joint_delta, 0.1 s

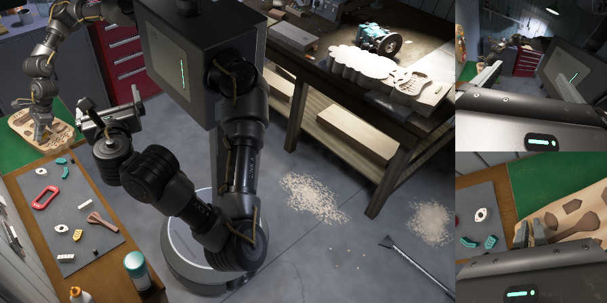R joints 56 65 -85 102 -39 -30 -71, 517 -440 72, 45 1 -89, 2 -100 0, 12. L joints 56 47 -21 126 -50 47 -83, 359 131 549, -35 -94 -7, -93 34 12, 110. Torso joints 816. Base. Camera 534 790 1056, -42 -53 -74, -79 61 0

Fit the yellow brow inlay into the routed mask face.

R495496498499506495499488 B500500500
